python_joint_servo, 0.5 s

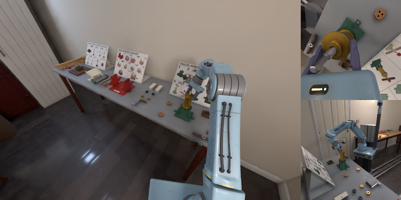R joints 3 44 -5 64 -119 -107 -93, 649 14 191, -19 43 -89, 91 41 0, 58. Torso joints 495. Base. Camera 24 195 641, 75 9 -65, 12 -99 0
arm.servo_j([0.061, 0.764, -0.096, 1.118, -2.074, -1.866, -1.619])
arm.gripper.move(0.058)
torso.move(0.495)
base.move(0.000, 0.000, 0.000)

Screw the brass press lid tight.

arm.servo_j([-0.050, 0.561, -0.325, 1.535, -2.053, -1.219, -1.299])
arm.gripper.move(0.048)
